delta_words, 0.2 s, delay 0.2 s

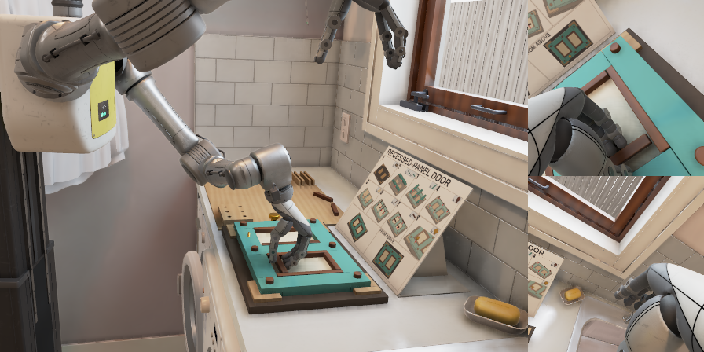R 157 32 840, 0 100 0, 100 0 -5, 104, tips 9 -10 133, 25 112 135, 7 113 135, -11 113 131. L 64 505 1033, -34 94 -7, -92 -34 -20, 20, tips 15 -32 134, 24 -68 135, 6 -68 135, -12 -68 131. Base. Camera 560, 1 28 96, 100 -5 0

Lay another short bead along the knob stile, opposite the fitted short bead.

R right 0 L left 17 up 1 near 4 tipaway 0 close 1t500500500i500500500m500500500r500499500 B500500500
